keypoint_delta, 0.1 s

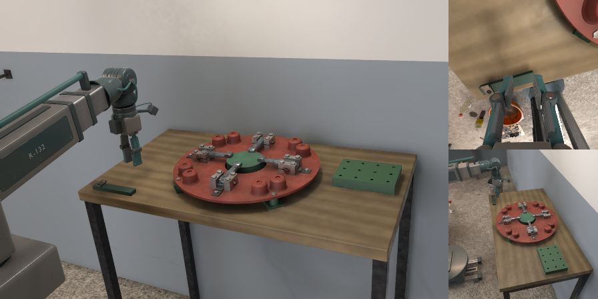R -314 556 1237, -1 100 -2, 74 -1 -68, 30. Camera 1468, -4 41 91, 100 9 0

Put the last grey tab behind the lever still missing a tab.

R419517511492500488505500505
